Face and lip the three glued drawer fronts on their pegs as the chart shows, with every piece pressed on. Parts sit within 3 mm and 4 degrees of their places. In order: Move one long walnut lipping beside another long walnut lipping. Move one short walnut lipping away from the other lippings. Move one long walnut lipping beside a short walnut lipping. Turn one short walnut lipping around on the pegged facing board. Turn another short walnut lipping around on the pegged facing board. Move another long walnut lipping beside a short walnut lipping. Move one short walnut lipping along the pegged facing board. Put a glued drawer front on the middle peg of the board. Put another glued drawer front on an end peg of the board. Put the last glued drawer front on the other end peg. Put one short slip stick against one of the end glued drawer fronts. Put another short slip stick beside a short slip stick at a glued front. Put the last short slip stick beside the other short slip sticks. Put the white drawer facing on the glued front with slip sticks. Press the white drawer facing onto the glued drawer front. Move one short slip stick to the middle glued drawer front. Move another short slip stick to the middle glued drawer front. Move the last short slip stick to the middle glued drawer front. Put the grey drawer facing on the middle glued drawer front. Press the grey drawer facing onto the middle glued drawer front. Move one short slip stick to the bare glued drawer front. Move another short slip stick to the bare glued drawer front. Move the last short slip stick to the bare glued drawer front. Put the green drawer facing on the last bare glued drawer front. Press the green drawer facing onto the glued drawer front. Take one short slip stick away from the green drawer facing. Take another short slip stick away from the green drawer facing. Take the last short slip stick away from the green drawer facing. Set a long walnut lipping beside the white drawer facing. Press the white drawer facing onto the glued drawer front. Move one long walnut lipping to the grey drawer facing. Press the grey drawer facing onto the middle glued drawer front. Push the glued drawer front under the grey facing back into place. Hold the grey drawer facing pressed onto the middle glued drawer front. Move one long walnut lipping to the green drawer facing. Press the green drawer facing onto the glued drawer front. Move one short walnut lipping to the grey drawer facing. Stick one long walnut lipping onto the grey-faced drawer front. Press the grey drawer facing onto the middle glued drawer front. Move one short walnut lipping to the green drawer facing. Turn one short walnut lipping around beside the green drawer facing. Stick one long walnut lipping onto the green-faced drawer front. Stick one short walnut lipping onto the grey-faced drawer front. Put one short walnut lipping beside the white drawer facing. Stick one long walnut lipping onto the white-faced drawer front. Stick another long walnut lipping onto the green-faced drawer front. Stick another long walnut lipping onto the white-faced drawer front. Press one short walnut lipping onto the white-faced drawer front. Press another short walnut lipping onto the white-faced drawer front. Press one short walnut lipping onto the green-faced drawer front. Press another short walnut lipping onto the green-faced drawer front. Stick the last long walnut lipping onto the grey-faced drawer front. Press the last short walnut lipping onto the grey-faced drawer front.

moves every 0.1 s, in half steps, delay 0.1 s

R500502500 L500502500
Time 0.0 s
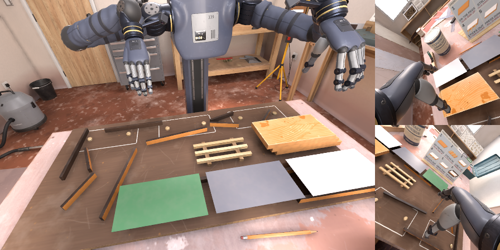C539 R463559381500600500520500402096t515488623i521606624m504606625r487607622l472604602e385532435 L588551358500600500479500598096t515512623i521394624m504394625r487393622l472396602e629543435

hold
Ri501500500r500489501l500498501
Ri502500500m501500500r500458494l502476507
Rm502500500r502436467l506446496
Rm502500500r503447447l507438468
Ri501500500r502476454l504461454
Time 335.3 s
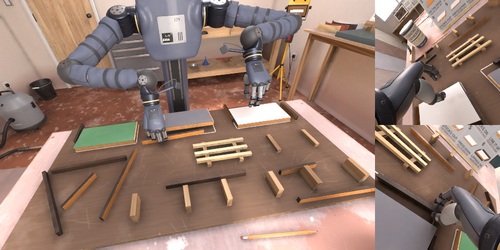C539 R468611370497599516520516403008t515534624i524558625m506557625r490540566l478539560e386556406 L554585389500600500485500599039t515480625i524426626m507426626r490460566l479461560e612539467

Rt502520492i499492497m499490495l501501497
Rm499489495r500500497
Rt502518493i498492497r500500497l501500498
Rl500500498
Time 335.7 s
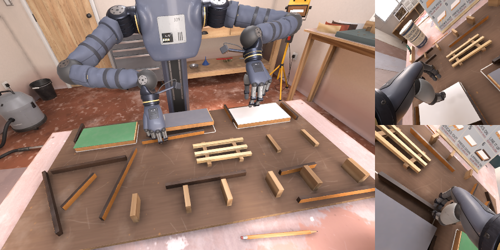C539 R468611370497599516520516403005t515537623i524557625m506557625r490540562l479540556e386556406 L554585389500600500485500599039t515480625i524426626m507426626r490460566l479461560e612539467

R502500499r500500497l500500498
R502498495500504500500
R503498492500506500500r500501497l500501498
R505500491500506500500
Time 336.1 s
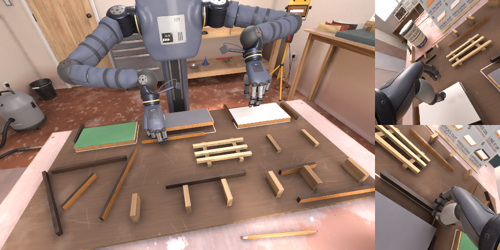C539 R469611370497599516519516403005t515537623i523557625m506557625r490540559l479540554e386556406 L554585389500600500485500599039t515480625i524426626m507426626r490460566l479461560e612539467

R505502491500506500500
R504504494r500501498l500501498
R503504496
R501504497500502500500
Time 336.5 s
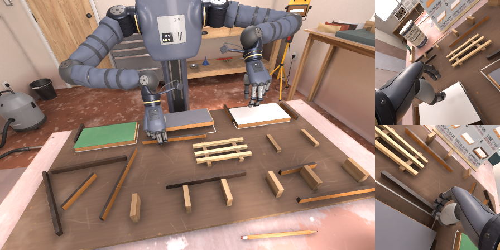C539 R469611368498599516516516403005t515537623i523557624m506556625r490541556l478541551e388556405 L554585389500600500485500599039t515480625i524426626m507426626r490460566l479461560e612539467

Rt501517493m499489494r499502499
R500504500
hold
hold
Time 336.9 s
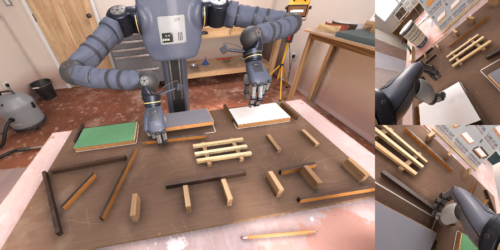C539 R469611368498599516515516402005t515537623i523557624m505556625r490543556l478542551e388556405 L554585389500600500485500599039t515480625i524426626m507426626r490460566l479461560e612539467

Rt501513495i500494498m500492496 L474504502498506501500t500503500i500497500m500497500
Rt500505499i500498500m500497499 L445504500497510499500t500510500i500489500m500490500
Rt500499500i500501500m500501500 L418506500495514498500
R500500500t500498500i499502500m500502500 L401508502493516499500e467522432
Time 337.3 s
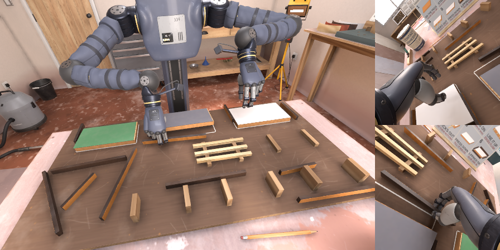C539 R469611368498599516515516402006t515536624i523558625m505556625r490543556l478542551e388556405 L546586389500600499490501599050t515486625i524420626m507420626r490460566l479461560e611541463

R500490500t500497500i500504500m500504500 L395514504494518501500
R502478499t500496500i500504500m500504500 L394516507494518501500
R500472500t500493500i500507500m500509500r500498504l500498504e496478493 L396520519494516501500
R500474500i501505500r500499503l500499503 L400522533493516499500
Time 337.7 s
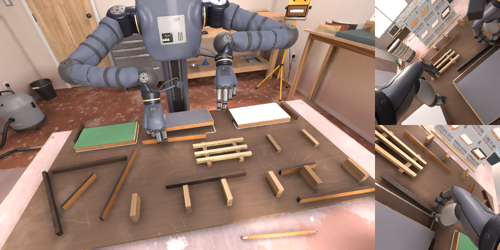C539 R469608368498599516515516402014t515532624i523562625m505561625r490543556l478542551e388555405 L523588390499600494503507600059t515490625i524416626m507416626r490460566l479461560e602548448

R500486500i501504501m501505500r500498507l501498506 L405524546494516501500
Rt500498501r500500504l501499504 L407526552494514501500e439540452
Rl500500503 L409530551494514501500e436542456
Rr500500502l500500502 L411534550495514503500e431544463
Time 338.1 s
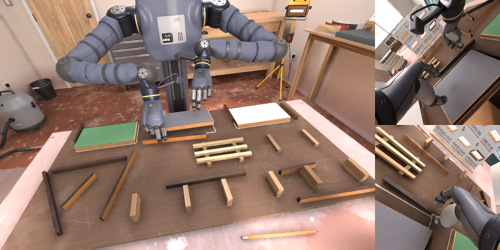C539 R469605368498599516515516402025t515527624i524567626m506567625r490541562l479539557e388553404 L502593400498599489514512598059t515490625i524416626m507416626r490460566l479461560e589557437

Rr500500502 L421532547493512504500
Ri500501500r500500502 L435526540490510503500
Rr500500502l501500501 L461518526486508503500
L486512511482504504500
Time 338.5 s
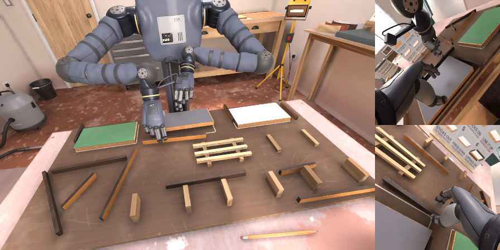C539 R469605368498599516515516402026t515527625i524567626m506567625r490541564l478539559e388553404 L486599409495598482522518596059t515490625i524416626m507416626r490460566l479461560e575567431

Rr500499501 L500508504480500505500
Rr500499501 L504506503478500506500
L504506503478500506500e507506510
L502508504480500505500
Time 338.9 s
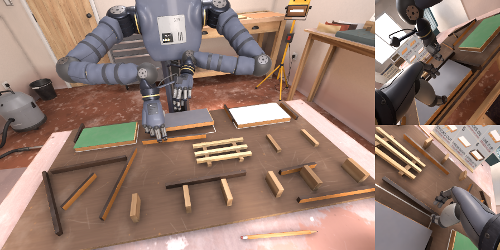C539 R469605368498599516515516402026t515527625i524568626m506567625r490540566l479539559e388553404 L485600409492594467522534591059t515490625i524416626m507416626r490460566l479461560e574571434

L501506502482500504500
L501506502484500503500
L500506500490500503500
L500504500496500502500
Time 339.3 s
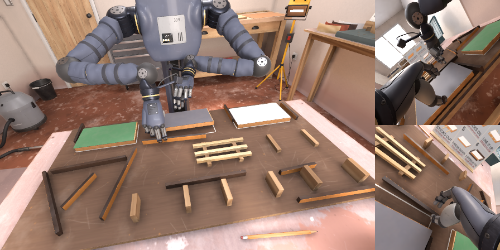C539 R469605368498599516515516402026t515527625i524568626m506567625r490540566l479539559e388553404 L485601410489589456521546586059t515490625i524416626m507416626r490460566l479461560e575573436

L502502499
hold
hold
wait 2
R504482500500502500500t500497500i500503500m500504500 L500518500
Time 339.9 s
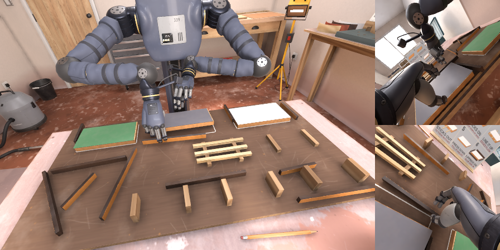C539 R469605368498599516515516402026t515527625i524568626m506567625r490540566l479539559e388553404 L485601409489588455521547586059t515490625i524416626m507416626r490460566l479461560e576573436

R509466500502506499500t500493500i500506500m500507500 L502532499
R522474500509516500500 L503538501e502506508
R533492499514526502500 L502534499e500504504
R539500499516530501500 L504522494498500501500e501500502
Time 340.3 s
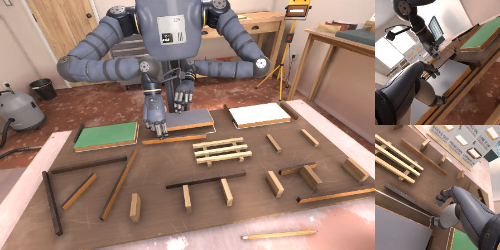C539 R473600368500598522503522402039t515520625i524573626m506574625r490540566l479539559e394552401 L485607409489588455521547586059t515490625i524416626m507416626r490460566l479461560e576575438

R541502498515530499500 L504512489
R542502500515532499500 L501504488
R540502500517532498500 L502502490
R538502499516532497500 L502502490
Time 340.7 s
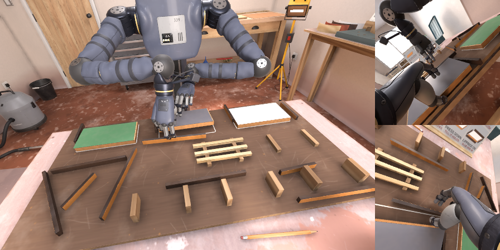C539 R482600369506595531483532407039t515520625i524574626m506574625r490540566l479539559e403553398 L486608407488588454521547586061t515492625i524416626m507416626r490460566l479461560e577574438

R538502499513530496500 L501502488
R531502500512524497500 L502504486
R521502498509518496500e522496496 L502504486t499495500
R513504498505510497500 L503504483t498493500
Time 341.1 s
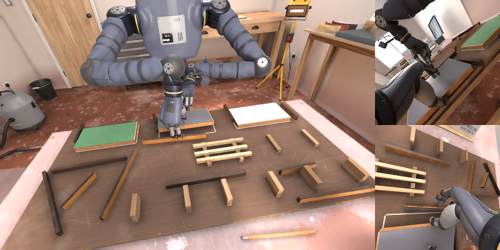C539 R489599369516591539466542416039t515520625i524574626m506574625r490540566l479539559e413555397 L486608406488588455521547586066t517497624i524416626m507416626r490460566l479461560e577573438

L503506483t497491500
L503506483t497488500
L504506480t496485500
L504506480t496483500
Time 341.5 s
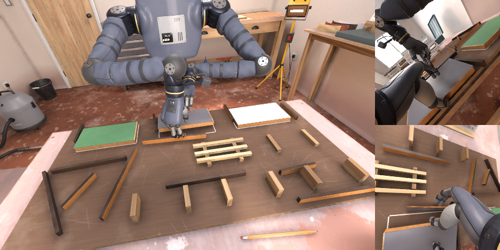C539 R490599369518590539464543417039t515520625i524574626m506574625r490540566l479539559e414554397 L486608405488589456521546587070t517501624i524416626m507416626r490460566l479461560e577573437

L504508480t495480499
L505508478t495478499
L504508476495498498500t494476499
L505506473t494474498
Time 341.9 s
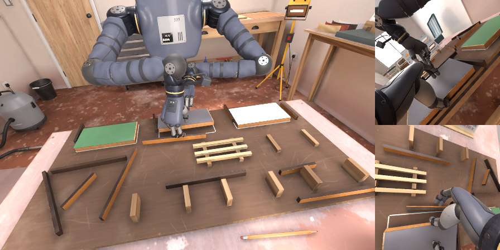C539 R490599370518590539464543417039t515520625i524574626m506574625r490540566l479539559e414554397 L486608405489590457521544587070t518501624i524416626m507416626r490460566l479461560e577572437

L505506473t493472498
L506506471t493470497
Lt493468497
L506506471t493466496
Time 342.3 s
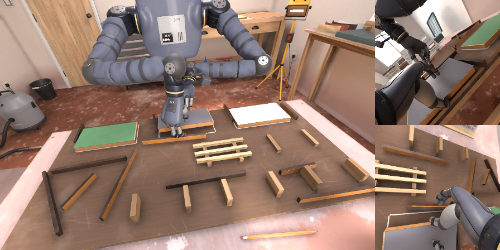C539 R490599370518590539464543417039t515520625i524574626m506574625r490540566l479539559e414554397 L486608404489590458521544588070t518501624i524416626m507416626r490460566l479461560e577572437

Lt492464495
Lt492463494
Lt492463494
Lt492463494
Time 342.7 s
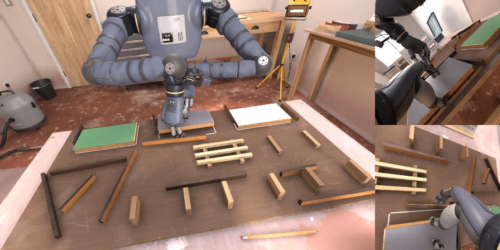C539 R490599369518590539464543417039t515520625i524574626m506574625r490540566l479539559e414554397 L486608404489590458521544588066t517497624i524416626m507416626r490460566l479461560e577572437

Lt493464493
Lt493464493
hold
hold
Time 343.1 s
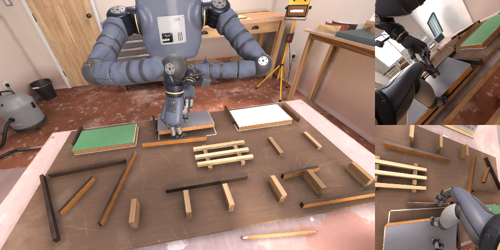C539 R490599369518590539464543417039t515520625i524574626m506574625r490540566l479539559e414554397 L486609403489590457520544587062t515493624i524416626m507416626r490460566l479461560e577572437

Lt493467494
R502506495 Lt493469495
R503508492 Lt493470495
Lt494472496
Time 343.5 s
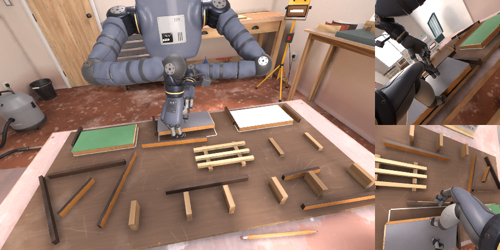C539 R490599369518590539464543417039t515520625i524574626m506574625r490540566l479539559e414554397 L486609403489589457520545587058t514489624i524416626m507416626r490460566l479461560e577572437

Lt494474496
hold
Lt494475496
R501504497498498501500 L506500484
R496506495493494504500 L505502488t494476496
R490508494487488506500 L504502494
